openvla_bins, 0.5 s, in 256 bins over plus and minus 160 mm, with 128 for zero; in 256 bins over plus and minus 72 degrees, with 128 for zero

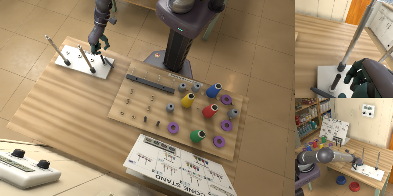R -241 -250 911, 18 55 82, -75 61 -24, 10, tips 17 29 107, 18 65 107, 6 44 74, -10 40 66, -22 39 59. Base. Camera 871, 2 -34 -94

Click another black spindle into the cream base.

127 131 137 127 130 128 28 128 128 128 128 128 128 128 128 128 128 128 128 128 128 128 128 128 128
